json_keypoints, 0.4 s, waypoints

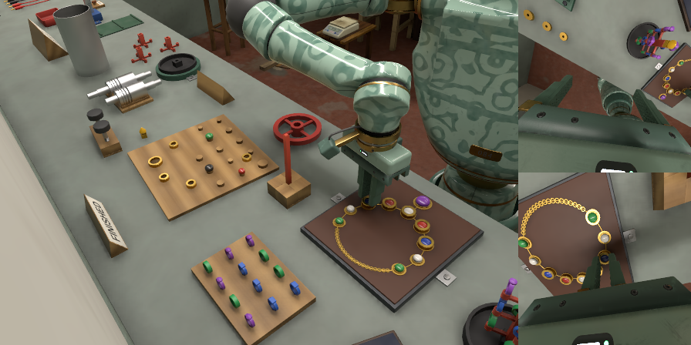R 414 -138 903, 0 0 -100, -39 -92 0, 16. L 457 242 1087, 0 0 -100, 0 -100 0, 110. Base. Camera 944 49 1450, -58 -47 -66, -57 82 -8
{"right": {"points": [413.6, -137.8, 1023.3, 421.2, -121.2, 903.4, 407.0, -154.3, 903.3]}, "left": {"points": [457.6, 242.3, 1206.8, 457.4, 177.3, 1086.8, 457.3, 307.3, 1086.8]}, "base": [0.0, 0.0, 0.000]}

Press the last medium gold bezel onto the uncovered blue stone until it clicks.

{"right": {"points": [413.9, -138.3, 1018.6, 421.0, -122.3, 898.6, 407.7, -153.9, 898.5]}, "left": {"points": [457.3, 241.9, 1206.8, 457.2, 176.9, 1086.8, 457.1, 306.9, 1086.8]}, "base": [0.3, -0.3, 0.001]}
